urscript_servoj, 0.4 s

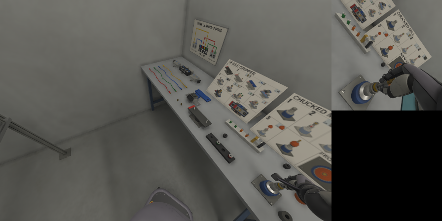R joints 149 22 -21 128 7 25 -13, 433 -335 124, 5 -3 -100, 90 -44 6, 3, tips 13 30 105, 20 45 105, 6 48 106, -9 34 53. Torso joints 787. Base. Camera 117 40 657, 56 35 -75, 53 -85 0
servoj([2.6084, 0.3774, -0.3717, 2.2358, 0.1234, 0.4397, -0.2282])
rq_move(245)
set_thumb([0.013, 0.030, 0.105])
set_index([0.020, 0.045, 0.105])
set_middle([0.006, 0.048, 0.106])
set_ring([-0.009, 0.034, 0.053])
set_torso([0.787])
set_base([0.000, 0.000, 0.0000])

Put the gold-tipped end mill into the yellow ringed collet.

servoj([2.6062, 0.3794, -0.3715, 2.2351, 0.1224, 0.4409, -0.2284])
rq_move(236)
set_thumb([0.013, 0.028, 0.105])
set_index([0.020, 0.047, 0.105])
set_middle([0.006, 0.050, 0.106])
set_base([0.000, 0.000, 0.0003])
